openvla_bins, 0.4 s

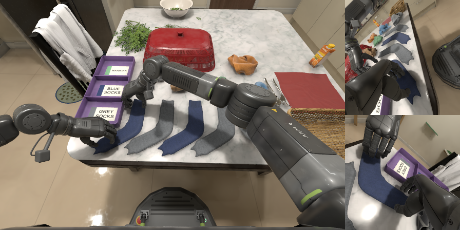R -156 -41 658, 0 55 83, -100 -3 2, 44, tips 15 17 124, 21 76 125, 4 77 125, -12 77 122, -28 79 109. L -256 101 563, 0 55 83, -95 26 -17, 40, tips 15 -19 125, 21 -74 125, 4 -74 125, -12 -76 122, -28 -78 109. Base. Head 0 52. Camera 560, 0 -55 -84

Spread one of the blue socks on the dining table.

128 134 137 128 128 128 117 128 128 128 128 128 128 128 128 128 128 128 128 128 128 128 128 134 136 128 128 128 106 128 128 128 128 128 128 128 128 128 128 128 128 128 128 128 128 128 128 128 128
